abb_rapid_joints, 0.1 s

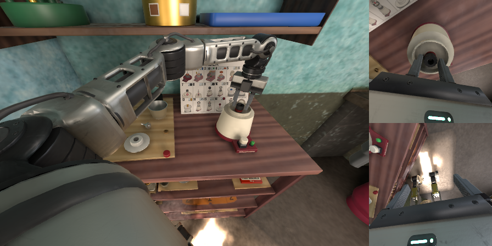R joints 119 41 -94 109 -64 97 -111, 377 -145 257, 0 0 -100, 0 -100 0, 110. L joints 98 21 -96 56 -82 92 40, 581 168 153, 0 0 -100, 11 -99 0, 39. Torso joints 374. Head 42 42. Camera 103 56 434, 56 50 -66, 66 -75 0
T_ROB_R: MoveAbsJ [119.4,41.5,-94.3,109.4,-64.1,96.9,-111.2], vmax, fine, tool0;
T_ROB_R: g_MoveTo 110.0;
T_ROB_L: MoveAbsJ [98.4,21.5,-95.6,55.7,-82.0,92.3,40.5], vmax, fine, tool0;
T_ROB_L: g_MoveTo 39.0;
Set_torso [374.0];
Set_head [41.5,41.5];

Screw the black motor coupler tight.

T_ROB_L: MoveAbsJ [98.6,21.5,-96.3,55.8,-81.5,92.0,67.9], vmax, fine, tool0;
Set_head [41.4,41.6];
